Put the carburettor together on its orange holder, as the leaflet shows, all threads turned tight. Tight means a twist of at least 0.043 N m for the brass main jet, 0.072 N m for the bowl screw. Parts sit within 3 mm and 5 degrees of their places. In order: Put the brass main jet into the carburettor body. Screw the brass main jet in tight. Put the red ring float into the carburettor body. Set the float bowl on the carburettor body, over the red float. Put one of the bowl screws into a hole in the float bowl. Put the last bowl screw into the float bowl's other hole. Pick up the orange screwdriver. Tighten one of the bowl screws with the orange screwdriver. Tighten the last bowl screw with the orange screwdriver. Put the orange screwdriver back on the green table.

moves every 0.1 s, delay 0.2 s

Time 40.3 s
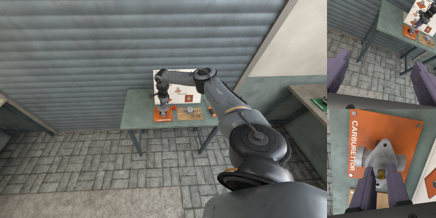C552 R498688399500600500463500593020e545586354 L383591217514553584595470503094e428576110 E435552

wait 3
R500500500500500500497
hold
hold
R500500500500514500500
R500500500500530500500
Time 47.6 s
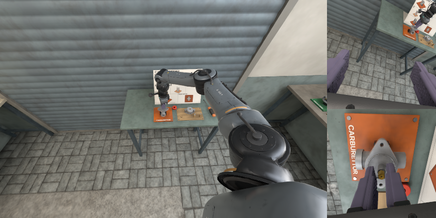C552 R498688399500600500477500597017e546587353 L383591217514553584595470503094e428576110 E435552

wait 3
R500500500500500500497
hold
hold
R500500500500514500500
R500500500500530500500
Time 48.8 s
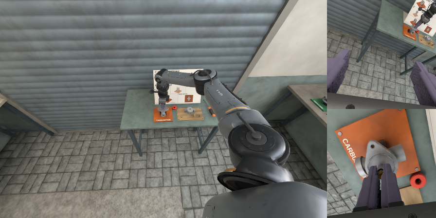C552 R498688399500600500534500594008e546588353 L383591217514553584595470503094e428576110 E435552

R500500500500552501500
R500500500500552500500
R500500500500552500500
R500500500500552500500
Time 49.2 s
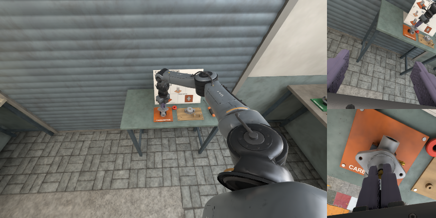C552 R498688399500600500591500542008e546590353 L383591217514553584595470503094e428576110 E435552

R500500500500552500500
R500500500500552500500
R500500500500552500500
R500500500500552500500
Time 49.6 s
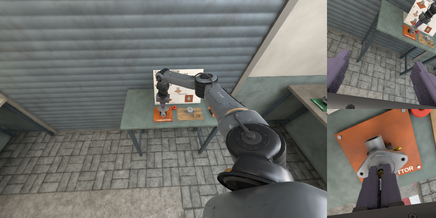C552 R498688399500600500594500465008e547593352 L383591217514553584595470503094e428576110 E435552

R499500500500552501500
R499500500500552501500
R500500500500552500500
R500500500500552500500
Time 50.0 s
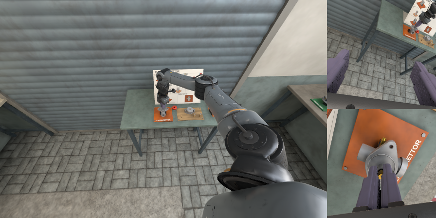C552 R498688399500600500541500409008e547595351 L383591217514553584595470503094e428576110 E435552

R499500500500552501500
R499500500500552501500
R499500500499552500500
R500500500499552500500
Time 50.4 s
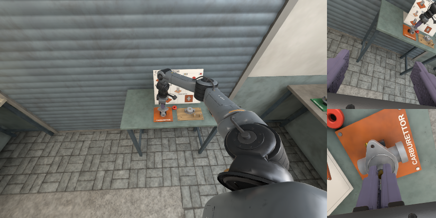C552 R498688399500600501473500404008e547597351 L383591217514553584595470503094e428576110 E435552

R500500500500552500500e502500499
R500500500500552500500
R499500500500552500500
R499500500500551500500
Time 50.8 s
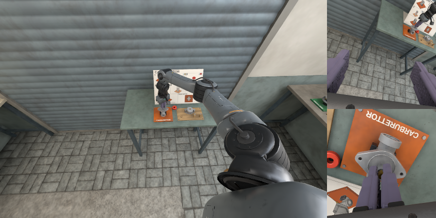C552 R498688399500600500408500461008e546599350 L383591217514553584595470503094e428576110 E435552

R500500500500544501500
R500500500500535501509
R500500500500520500500
hold
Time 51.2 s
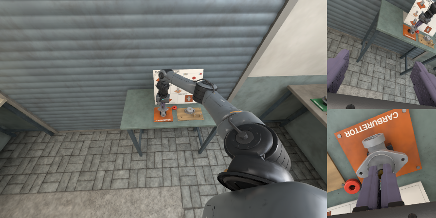C552 R498688399500600500403500526008e547601349 L383591217514553584595470503094e428576110 E435552

hold
hold
hold
R500500500500498500500
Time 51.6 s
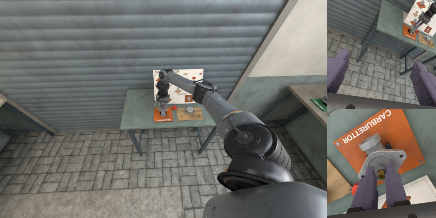C552 R498688399500600500405500531017e547601349 L383591217514553584595470503094e428576110 E435552

R500500500500486500500
R500499500500472500500
R500499500500460500500
R500500500500452500500
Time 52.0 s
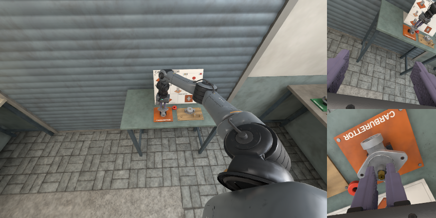C552 R498688399500600500401500517017e547601349 L383591217514553584595470503094e428576110 E435552

R500501500500449500500
R500500500501449500500
R500500500500448500500
R500500500500448500500
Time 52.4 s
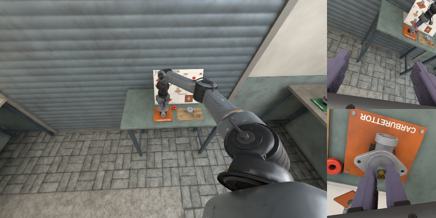C552 R498688399500600500420500439017e547598350 L383591217514553584595470503094e428576110 E435552

R499499500500448500500
R500500500500448500500
R500500500500449500500
R500500500500449500500
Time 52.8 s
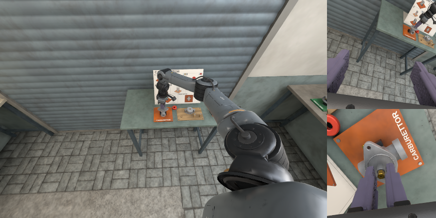C552 R498688399500600500487500401017e547596351 L383591217514553584595470503094e428576110 E435552

R500500501500448500500
R500500501500448500500
R500500500501448500500
R501500500501448500500
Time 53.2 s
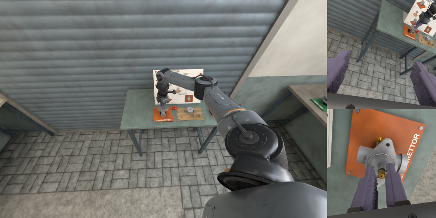C552 R498688399500600500561500421017e546594351 L383591217514553584595470503094e428576110 E435552

R501500500500448500500
R499499500500448500500
R499500500500448500500
R500500500500449500500
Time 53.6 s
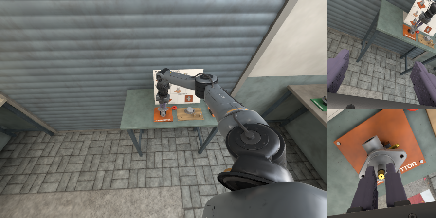C552 R498688399500600500598500478017e547593352 L383591217514553584595470503094e428576110 E435552

R500500500500449500500
R500499500500448500500
R500500500500448500500
R500500500500448500500e498491502
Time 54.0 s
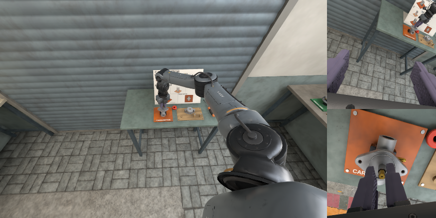C552 R498688399500600500579500562017e546590353 L383591217514553584595470503094e428576110 E435552

R500500500500448500500
R501499500500450500500
R501500500500456500500
R500500500500465500500
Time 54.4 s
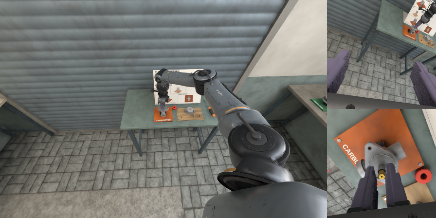C552 R498688399500600500512500599017e546587353 L383591217514553584595470503094e428576110 E435552

R499500500500481500500
R500500500500494500500
R500500500
R500500500500500500490
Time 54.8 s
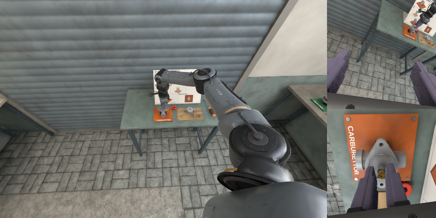C552 R498688399500600500479500598017e545586353 L383591217514553584595470503094e428576110 E435552

hold
hold
hold
hold
hold
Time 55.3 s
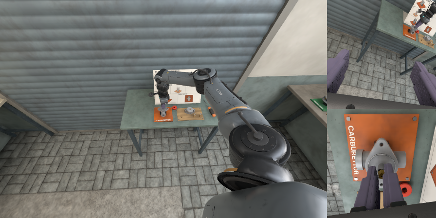C552 R498688399500600500479500598009e545586353 L383591217514553584595470503094e428576110 E435552

R500500500500500500497
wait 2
R500500500500514500500
R500500500500529500500
R500500500500541500500
R500500500500548500500
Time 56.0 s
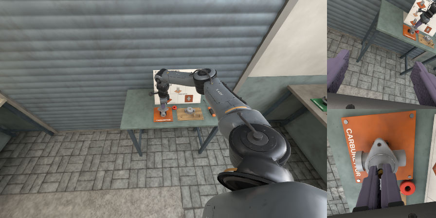C552 R498688399500600500500500600008e546587353 L383591217514553584595470503094e428576110 E435552

R500500500500551500500
R500500500500552500500
R500500500500552500500
R500500500500551500500
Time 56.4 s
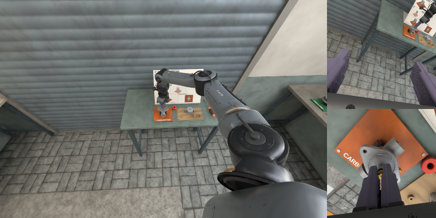C552 R498688399500600500569500572008e546589353 L383591217514553584595470503094e428576110 E435552

R500500500500551500500
R500500500500552500500
R500500500500552500500
R500500500500552500500
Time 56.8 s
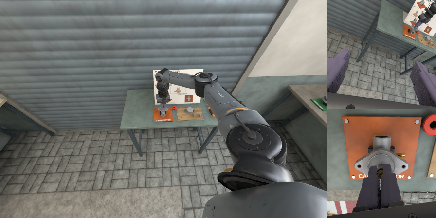C552 R498688399500600500599500512008e547591352 L383591217514553584595470503094e428576110 E435552

R500500500500552500500
R500500500500552500500
R500500500500551500500
R500500500500551500500
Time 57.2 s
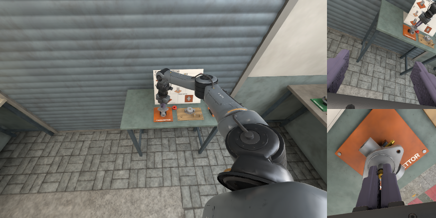C552 R498688399500600500572500431008e547594352 L383591217514553584595470503094e428576110 E435552

R500500500500552500500
R500500500500552500500
R500500500500552500500
R500500500500552500500
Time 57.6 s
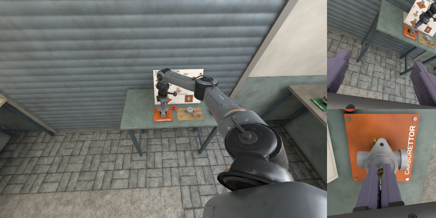C552 R498688399500600500502500400008e547596351 L383591217514553584595470503094e428576110 E435552

R500500500500551500500e500502499
R500500500500551500500
R500500500500552500500
R500500500500552501500
